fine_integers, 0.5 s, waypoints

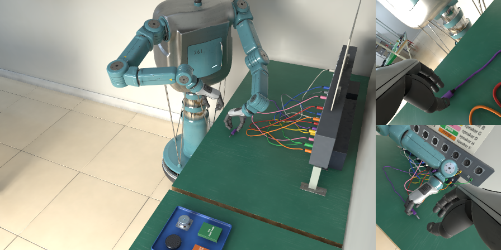R 440 -141 202, -18 17 -97, 68 73 0, 24, tips 15 27 124, 21 67 125, 4 66 125. L 447 -20 33, -2 -7 -100, 87 49 -5, 24, tips 15 -27 125, 21 -66 126, 4 -66 125. Base. Camera 1545 -815 1114, -70 35 -62, 47 88 -4
44003,-14062,20218,-10654,-27005,-1366,2413,1500,2731,12440,2108,6663,12539,400,6626,12541,44657,-2033,3263,15763,26887,-1144,2423,1490,-2698,12452,2096,-6629,12551,394,-6613,12518,0,0,0

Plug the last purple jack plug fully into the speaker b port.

44005,-14067,20263,-10656,-27009,-1372,2424,1478,2716,12437,2109,6664,12550,403,6631,12538,44622,-1863,1297,15847,26844,-1024,2404,1471,-2760,12411,2098,-6624,12553,401,-6590,12487,11,12,-1
